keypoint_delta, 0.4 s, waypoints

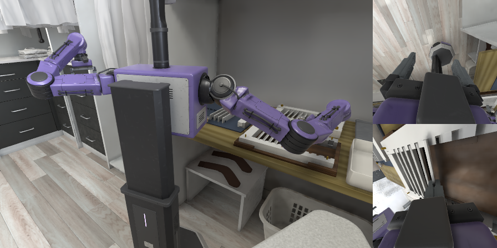R 518 468 876, -48 79 38, 63 61 -48, 5. L -554 238 1126, 0 100 0, 89 0 46, 94. Base. Camera 528, -1 40 92, 100 2 0

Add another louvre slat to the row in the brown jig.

R491516509501503497495497502 L500500500 B500500500
